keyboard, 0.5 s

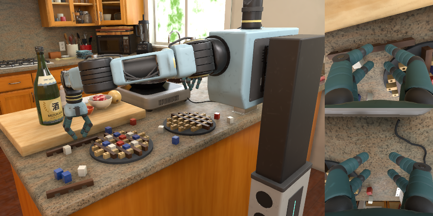R 154 349 1391, 0 100 0, 74 0 67, 34, tips 19 -25 131, 19 25 131, -19 25 131, -19 -25 131. L -340 414 931, -1 100 0, 88 1 48, 20, tips 19 18 131, 19 -18 131, -19 -18 131, -19 17 131. Base. Camera 469, -1 32 95, 100 2 0

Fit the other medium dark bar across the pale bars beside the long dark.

L> d10 r1 w9 e38
